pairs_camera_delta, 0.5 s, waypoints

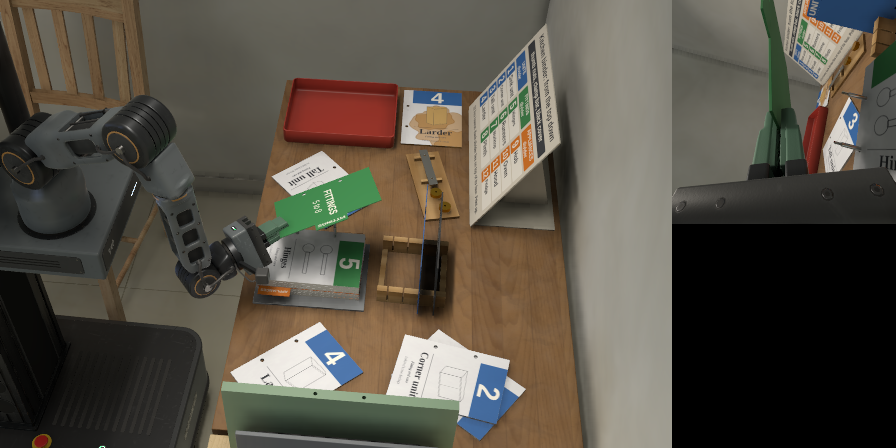R -110 4 1788, 83 -50 25, 33 80 50, 1. Base. Camera 1464, 0 -69 -73

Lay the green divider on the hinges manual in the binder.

position x=-41 y=+34 z=+39 rotation rx=+16.3 ry=-0.8 rz=+23.6 grip=-1 | base forward=+0 left=+0 turn_left=+0.0
